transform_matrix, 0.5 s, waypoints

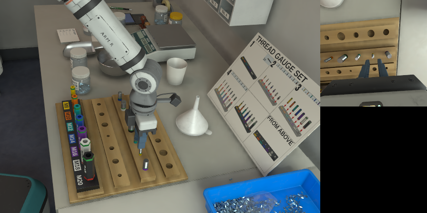R 667 -77 94, -1 0 -100, 37 -93 0, 23. Base. Camera 694 -756 782, 2 77 -63, 99 6 10
matrix: 0.929 0.370 -0.007 0.667 0.370 -0.929 -0.003 -0.077 -0.008 0.001 -1.000 0.094; gripper: 0.023
base: 0.000 0.000 0.000

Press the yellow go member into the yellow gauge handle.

matrix: 0.931 0.364 -0.004 0.672 0.364 -0.931 -0.002 -0.073 -0.004 0.000 -1.000 0.086
